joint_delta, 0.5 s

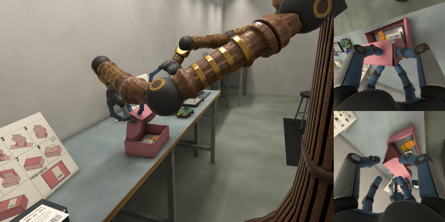R joints 54 79 -97 124 54 -66 -32, 685 -117 1072, 47 27 -84, -33 94 12, 77, tips 0 -49 179, 49 0 179, 0 48 179, -49 0 179. L joints 35 60 -70 80 82 -92 -21, 742 100 1000, -14 -45 -88, -54 78 -31, 56, tips 0 40 177, 38 0 177, 0 -36 177, -35 0 176. Torso joints 434. Base. Camera 179 1040 1362, 36 -88 -31, -93 -36 -4

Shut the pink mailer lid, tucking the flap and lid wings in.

R437527566315798453398503t500500500i501500500m500502500r499500500 L500499499501498502499495t500497500i498500500m501502500r502500500 B500500500
